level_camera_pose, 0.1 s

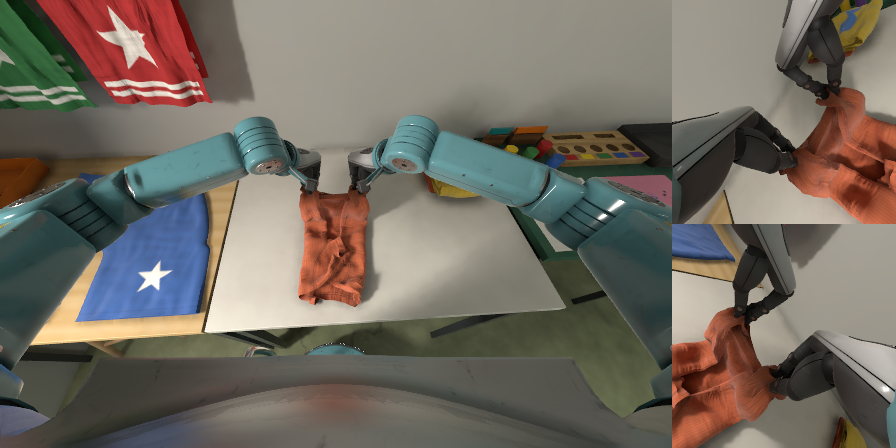R 58 427 385, 0 100 1, -46 -1 89, 0, tips 16 37 125, 21 51 126, 5 50 126. L -63 427 384, 0 100 0, -39 0 -92, 0, tips 16 -39 125, 22 -52 126, 3 -46 123. Base. Head 0 57. Camera 1346, 0 84 54, 100 0 0
R515607346500600501454499589000t500500500i500500500m500500500 L484607346500600500461500408000t500500500i500500500m500500500 B500500500 E500500

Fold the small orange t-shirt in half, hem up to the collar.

R514605341500600501454499589000t504536482i497475487m500488492 L484605341500600500461500408000t504463481i496526487m502507496 E499500
